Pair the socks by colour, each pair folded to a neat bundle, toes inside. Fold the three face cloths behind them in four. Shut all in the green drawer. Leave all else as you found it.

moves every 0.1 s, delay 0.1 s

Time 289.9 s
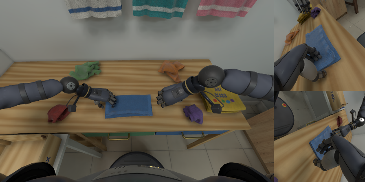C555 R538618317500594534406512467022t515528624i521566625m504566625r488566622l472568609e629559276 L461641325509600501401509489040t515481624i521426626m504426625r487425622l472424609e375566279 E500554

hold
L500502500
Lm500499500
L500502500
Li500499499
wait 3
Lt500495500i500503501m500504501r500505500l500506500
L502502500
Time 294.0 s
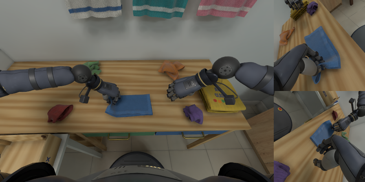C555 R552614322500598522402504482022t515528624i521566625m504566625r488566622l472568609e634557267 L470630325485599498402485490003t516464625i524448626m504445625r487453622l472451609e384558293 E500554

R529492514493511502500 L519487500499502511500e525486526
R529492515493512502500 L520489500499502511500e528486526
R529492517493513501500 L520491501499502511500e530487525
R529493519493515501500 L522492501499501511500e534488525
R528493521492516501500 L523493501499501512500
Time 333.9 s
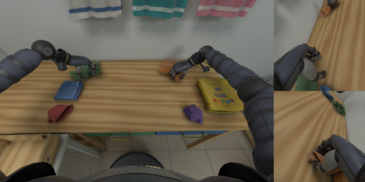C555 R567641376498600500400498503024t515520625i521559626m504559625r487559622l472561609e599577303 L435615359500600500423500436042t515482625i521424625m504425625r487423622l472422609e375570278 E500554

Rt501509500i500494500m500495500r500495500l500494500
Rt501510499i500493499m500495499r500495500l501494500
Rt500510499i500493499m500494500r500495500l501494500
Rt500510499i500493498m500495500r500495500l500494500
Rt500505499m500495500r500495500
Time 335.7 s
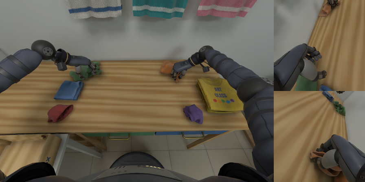C555 R567641376498600500400498503003t517532625i522550626m502550625r487547622l472549609e599577303 L435615359500600500423500436042t515482625i521424625m504425625r487423622l472422609e375570278 E500554

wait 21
R499492500
R497482501
R495470502500501500500
R494462501500502499500
R494457501500503499500
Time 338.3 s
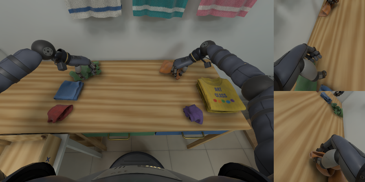C555 R565630376498600500400498505002t517532625i522550626m502550625r487547622l472549609e602572302 L435615359500600500423499436042t515482625i521424625m504425625r487423622l472422609e375570277 E500554

R493457501e508478500
R492458500499502500500e506478501
R489459499499502499500
R487460497500502499500
R485460496500502500500
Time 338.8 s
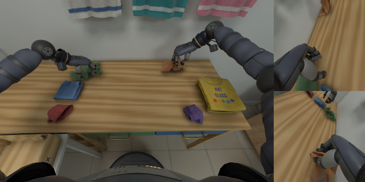C555 R560608376500600500400500509002t516532625i522550626m502550625r487547622l472549609e606562302 L435615359500600500423499436042t515482625i521424625m504425625r487423622l472422609e375570277 E500554

R484461494500503500500
R481462493500503500500
R481462493500502500500
R480463492500502501500e499481503
R479464491500503501500
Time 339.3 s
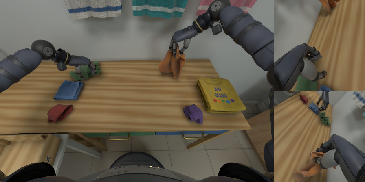C555 R550588372500600500401500513002t516532625i522550626m502550625r487547622l472549609e606554302 L435615359500600500423499436042t515482625i521424625m504425625r487423622l472422609e375570277 E500554

R478465490500503500500
R476467489500503500500
R474469487500503500500
R472472485500503500500
R471474483500503500500
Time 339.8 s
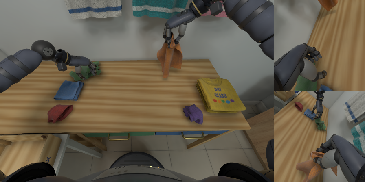C555 R537571366500600500402500519002t516532625i522550626m502550625r487547622l472549609e605546304 L435615359500600500423499436042t515482625i521424625m504425625r487423622l472422609e375570277 E500554

R469477481500503500500
R469480480500503500500e494486502
R471482482500503501500e494486502
R474484484499503501500
R479487487
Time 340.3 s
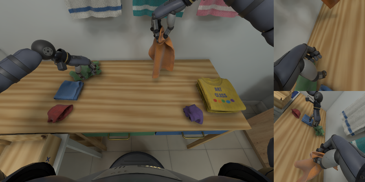C555 R521560357499600500403499524002t516532625i522550626m502550625r487547622l472549609e601539305 L435614359500600500423500436042t515482625i521424625m504425625r487423622l472422609e375570278 E500554

R486491491500501500500
R493496495
hold
R500499500
hold
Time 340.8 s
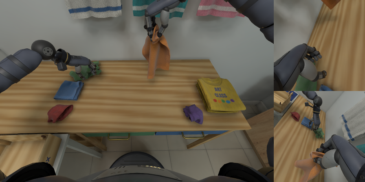C555 R517558354499600499403499525002t516532625i522550626m502550625r487547622l472549609e600538306 L435615359500600500423499436042t515482625i521424625m504425625r487423622l472422609e375570278 E500554

hold
hold
hold
hold
hold
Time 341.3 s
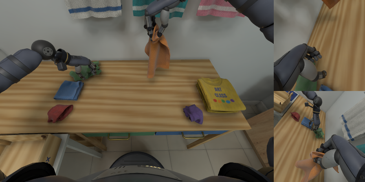C555 R517558354499600499403499525002t516532625i522550626m502550625r487547622l472549609e600538306 L435615359500600500423499436042t515482625i521424625m504425625r487423622l472422609e375570277 E500554

hold
hold
hold
hold
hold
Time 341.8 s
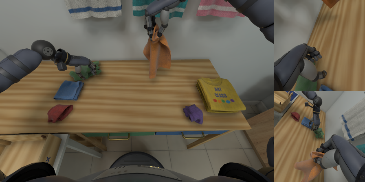C555 R517558354499600499403499525002t516532625i522550626m502550625r487547622l472549609e600538306 L435615359500600500423499436042t515482625i521424625m504425625r487423622l472422609e375570277 E500554

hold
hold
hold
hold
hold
